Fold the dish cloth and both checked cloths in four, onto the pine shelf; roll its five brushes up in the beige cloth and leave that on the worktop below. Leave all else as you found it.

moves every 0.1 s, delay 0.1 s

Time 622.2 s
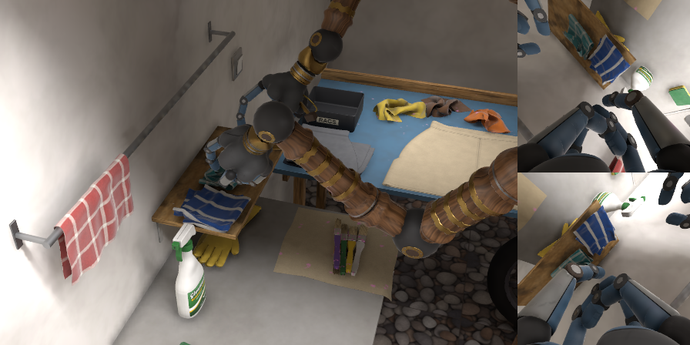C536 R496722598438577487423442526023t500490675i474500610m500532679r517500641e594589647 L481723553463579549580554473022t500510675i473500610m500468679r514500640e586735513

R500489477501501501500e494504496 L501489478
R500490478502501501500e493506498 L500489479499500501500
R500491478502500501500e493508499 L500490480
R499491479501500501500e493509499 L499491482500499501500
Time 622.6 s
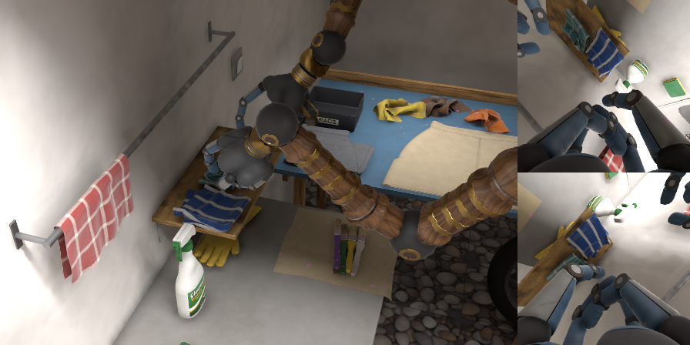C536 R495718588437577490424441526023t500490675i474500610m500532679r517500641e592589646 L481718543461579548579556473022t500510675i473500610m500468679r514500640e584735511

R499491481501501501500e494511501 L499492482
R499492482501501501500e494513503 L499492483500500501500
R500493484501500501500e494514503 L499493485
R500493485501500501500e493512502 L499493487499499501500e490500488
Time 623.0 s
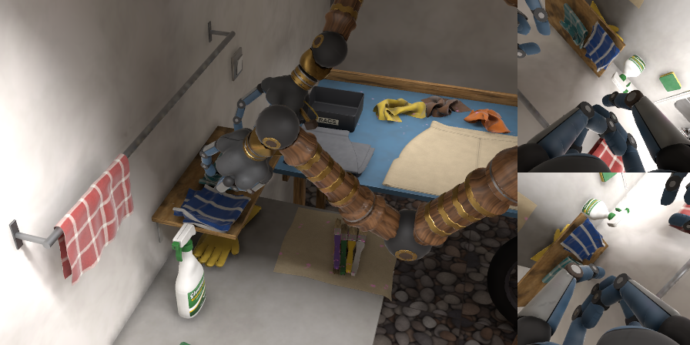C536 R494714579436576492425439525023t500490675i474500610m500532679r517500641e590593647 L480714535459578548578557474022t500510675i473500610m500468679r514500640e581734510

R500494487e493510500 L500494488e489504477
R500497491e495506499 Le492504483
Re497504499 L501499497
R501499499
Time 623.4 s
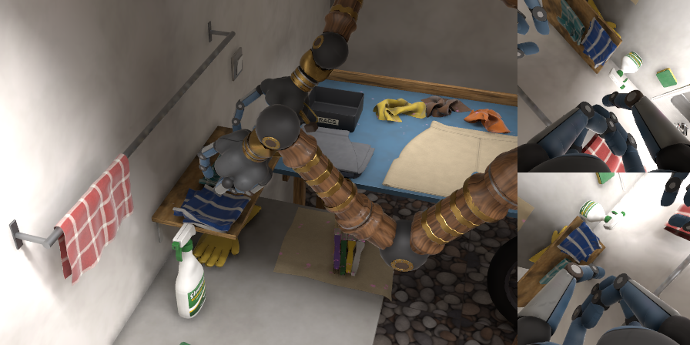C536 R494713575435576493425439525023t500490675i474500610m500532679r517500641e589596647 L479713531458578546578557474022t500510675i473500610m500468679r514500640e578736504

hold
hold
L501499499
R502499500
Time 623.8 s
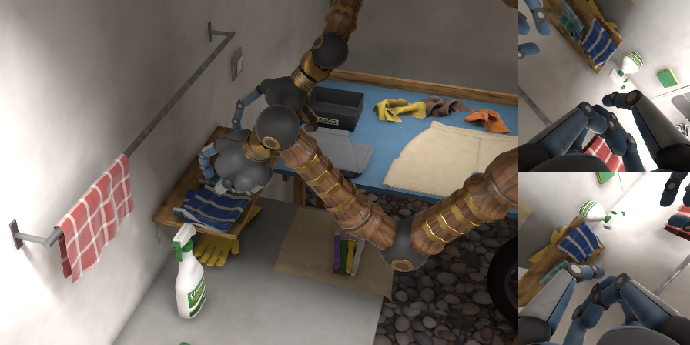C536 R494712575435576493425439525023t500490675i474500610m500532679r517500641e589596647 L479713532458578547578557474022t500510675i473500610m500468679r514500640e578736503

L501500499
hold
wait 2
L501499499t500511502
hold
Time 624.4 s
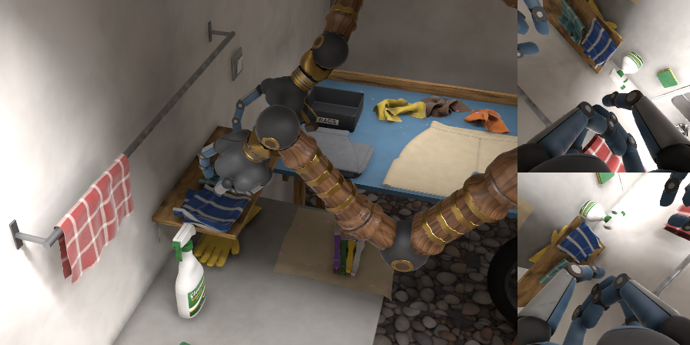C536 R494712575435576492425439525023t500490675i474500610m500532679r517500641e589596648 L479713532458578547578557474022t500510675i473500610m500468679r514500640e578736503

Lt500511502
Lt500511501
Lt500510501
Lt500506500
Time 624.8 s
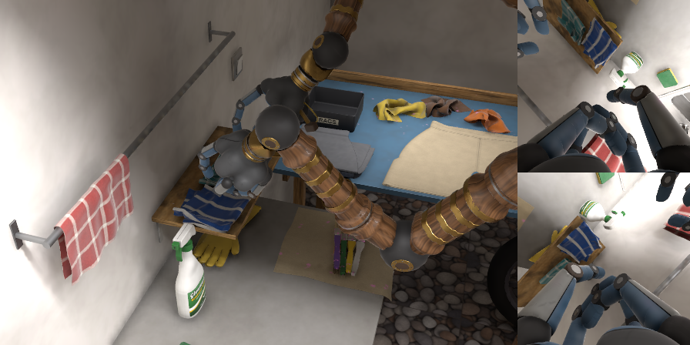C536 R494712575435576492425439525023t500490675i474500610m500532679r517500641e589596648 L479713532458578547578557474035t500523677i473500610m500468679r514500640e578736503

Lt500500498
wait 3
Lt500501500
hold
Rt500489502
hold
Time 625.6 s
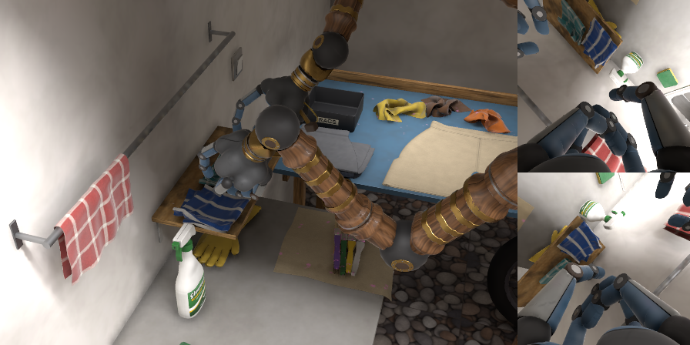C536 R494712575435576492425439525023t500490675i474500610m500532679r517500641e589596648 L479713532458578547578557474040t500527675i473500610m500468679r514500640e578736503

Rt500489502
Rt500489501
Rt500490501
Rt500493500
